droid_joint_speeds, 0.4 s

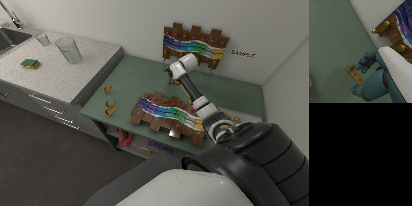R joints 16 32 89 21 -70 17, 515 -458 93, 0 0 -100, 95 -30 0, 31, tips 15 24 124, 23 70 125, 6 71 125, -10 40 66, -21 39 60. Torso joints 441. Base. Head -31 54. Camera 54 -43 685, 50 -30 -81, -52 -85 0

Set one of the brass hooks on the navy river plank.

[0.47, -0.02, -0.63, 0.36, 0.10, -0.83, 0.81, 0.001, 0.013, -0.002, 0.000, -0.007, -0.001, 0.000, -0.007, -0.001, 0.000, 0.000, -0.002, 0.000, 0.001, -0.001, 0.000, 0.000, 0.000, 0.000, 0.00, 0.00]
